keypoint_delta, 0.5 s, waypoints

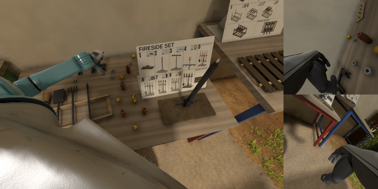R 346 685 -304, 0 100 0, 55 1 84, 50, tips 15 14 125, 21 80 125, 4 79 125. L -261 516 541, -24 92 32, -25 26 -93, 20, tips 17 -22 106, 17 -71 108, 6 -43 74. Base. Head 33 59. Camera 1245, 0 85 52, 100 0 0

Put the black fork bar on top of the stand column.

R500500500498501496503501504t500500500i500500500m500500500 L332549605578511418539531431t500500500i500500500m500500500 B500500500
